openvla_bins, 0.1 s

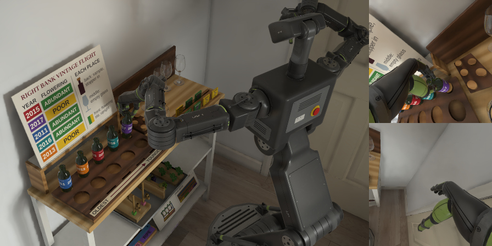R 462 -406 1940, -4 76 65, -35 -62 70, 96, tips 15 -12 123, 21 106 124, 4 106 125, -13 107 122, -28 104 102. L -235 -39 1743, -18 78 59, 88 40 -27, 15, tips 15 -30 125, 24 -58 125, 6 -62 125, -10 -43 56, -22 -42 51. Base. Camera 1256, 4 -76 -65

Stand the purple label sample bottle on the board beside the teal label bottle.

128 128 128 128 128 128 255 128 128 128 128 128 128 128 128 128 128 128 128 128 128 128 129 129 129 128 128 128 0 128 128 128 128 128 128 128 128 128 128 128 128 128 128 128 128 128 128
